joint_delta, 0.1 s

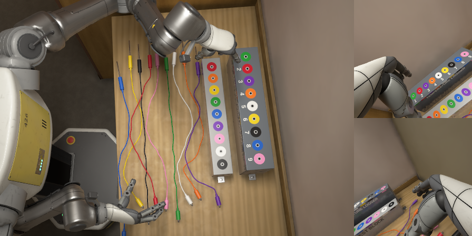R joints -30 9 -37 139 -28 -46 90, 407 -112 213, 54 67 -50, 78 -63 0, 104, tips 9 -10 133, 25 112 135, 7 113 135, -11 113 131. L joints 42 51 -22 125 47 -102 52, 621 282 398, 0 0 -100, -100 0 0, 73, tips 9 10 133, 17 -111 135, 6 -47 80, -11 -44 72. Torso joints 855. Base. Camera 512 -169 1460, -1 24 -97, 100 2 -1

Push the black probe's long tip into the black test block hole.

R500500500499500501500500i500500500m500500500r500500500 L467484498502457514482500t500500500i500498500m500500500r500500500 B500500500
